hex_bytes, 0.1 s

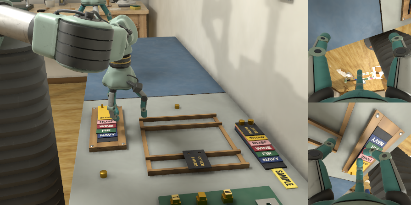R -102 413 857, -5 100 3, -99 -5 -12, 56, tips 0 -70 147, 16 10 147, -17 10 147. L -222 243 1238, 0 100 0, 31 0 -95, 142, tips 0 82 147, 71 -41 147, -71 -41 147. Base. Camera 1295, 0 40 91, 100 1 0

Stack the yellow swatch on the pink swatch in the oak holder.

8E37457EE82180B8019AE800800800800800800800800800800800800800800800000800800800800800800800800800800800800
